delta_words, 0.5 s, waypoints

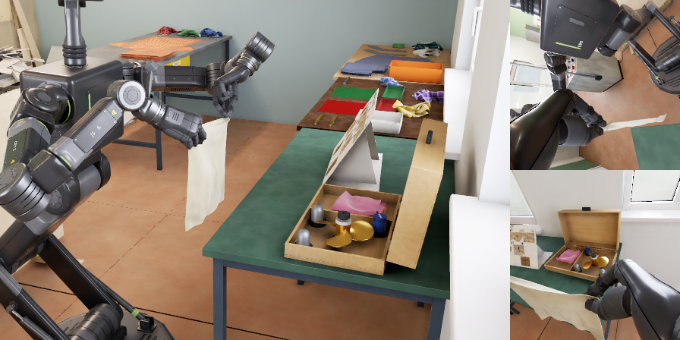R -141 442 1356, 19 74 65, 96 0 -27, 0, tips 15 37 126, 25 47 125, 8 48 126, -10 43 56, -22 42 51. L -71 441 1593, 8 85 -52, 99 0 15, 0, tips 15 -43 125, 26 -49 125, 8 -50 126, -10 -43 56, -22 -42 51. Base. Camera 1556, 1 36 93, 100 -2 0

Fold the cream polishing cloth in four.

R left 9 down 11 away 2 tipaway 0t502522492i496492497m497490495r500500500l501500500 L left 8 down 10 away 3 tipaway 0t502481492i495510495m497509494r500500500l501501501
